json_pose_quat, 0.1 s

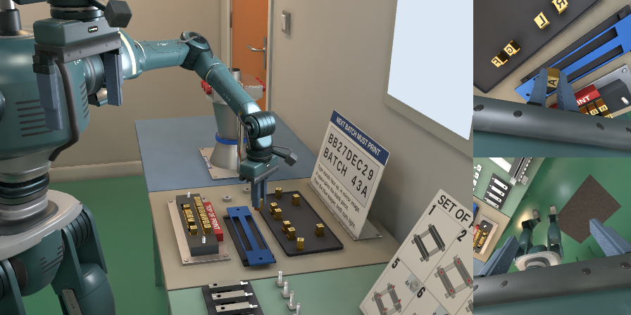R 370 -191 520, 0 0 -100, 0 -100 0, 110. L 335 446 89, 1 1 -100, -16 -99 -1, 15. Base. Camera 887 -752 749, -42 82 -38, 89 46 0
{"right": {"position": [0.370, -0.191, 0.520], "rotation": [0.000, -1.000, 0.000, 0.000], "gripper": 0.110}, "left": {"position": [0.335, 0.446, 0.089], "rotation": [0.004, -0.997, 0.079, -0.003], "gripper": 0.015}, "base": [0.000, 0.000, 0.000]}

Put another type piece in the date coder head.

{"right": {"position": [0.370, -0.192, 0.520]}, "left": {"position": [0.287, 0.398, 0.089], "rotation": [0.002, -0.977, 0.212, 0.001], "gripper": 0.000}}
